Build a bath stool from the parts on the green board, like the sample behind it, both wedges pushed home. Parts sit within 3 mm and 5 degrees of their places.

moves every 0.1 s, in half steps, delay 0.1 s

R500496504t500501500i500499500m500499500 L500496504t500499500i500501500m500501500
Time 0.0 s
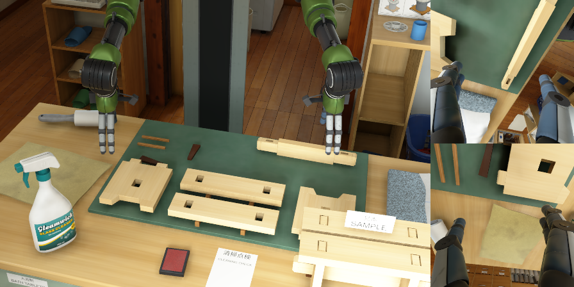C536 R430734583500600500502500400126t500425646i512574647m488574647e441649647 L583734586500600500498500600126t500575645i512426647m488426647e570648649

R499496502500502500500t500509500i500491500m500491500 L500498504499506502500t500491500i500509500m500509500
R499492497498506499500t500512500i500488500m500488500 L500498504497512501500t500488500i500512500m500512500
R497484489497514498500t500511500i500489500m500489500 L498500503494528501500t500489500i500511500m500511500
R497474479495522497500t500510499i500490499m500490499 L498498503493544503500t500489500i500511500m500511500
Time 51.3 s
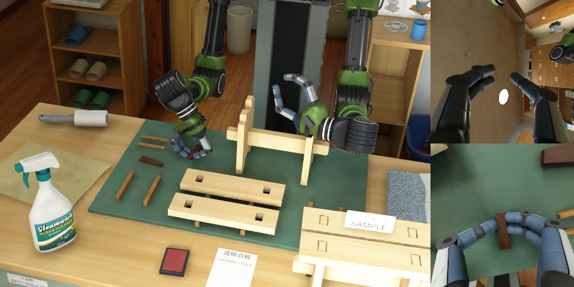C536 R486766599498600501411498546012t500484630i512512631m488515631e498746680 L546688573438445556435576502026t500522646i512479646m488479646e606730624

Rt500508496i500496497m500494497
Rt500514491i500492494m500489494
Rt500518487i500488492m500486492
Rt500516490
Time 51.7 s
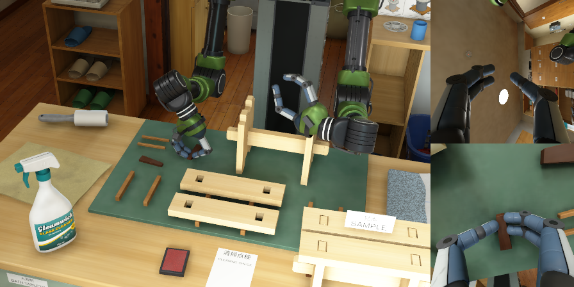C536 R486765599498600501411498546007t500489626i512511630m488514630e498746680 L546688573438445556435576502026t500522646i512479646m488479646e606730624

Rt500512493
Ri500487492m500486492
hold
Rt500512494
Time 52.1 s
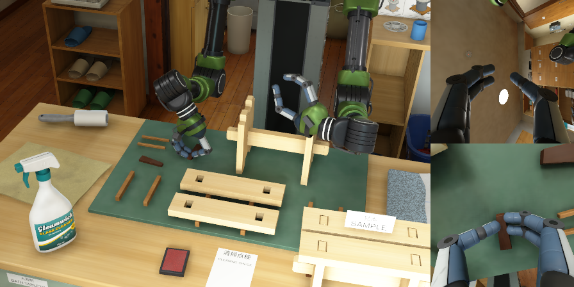C536 R486765599498600501411498546007t500489626i512511630m488514630e498746680 L546688573438445556435576502026t500522646i512479646m488479646e606730624

hold
hold
R500498500
R502492501498500499500
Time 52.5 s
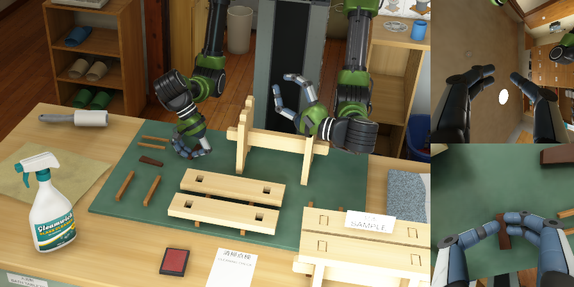C536 R486765599498600501411498546007t500488627i512511630m488513630e498746680 L546688573438445556435576502026t500522646i512479646m488479646e606730624

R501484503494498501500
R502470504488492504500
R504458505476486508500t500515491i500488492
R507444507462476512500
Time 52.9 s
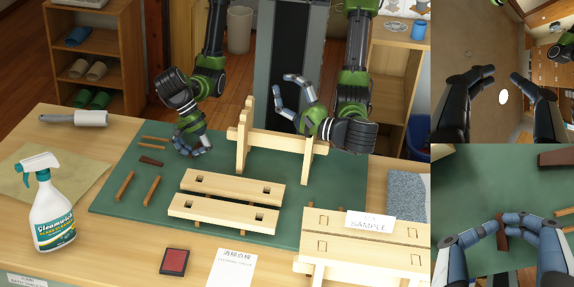C536 R486761599496600494410499543006t500486629i512508628m488510628e498746681 L546688573438445556435576502026t500522646i512479646m488479646e606730624

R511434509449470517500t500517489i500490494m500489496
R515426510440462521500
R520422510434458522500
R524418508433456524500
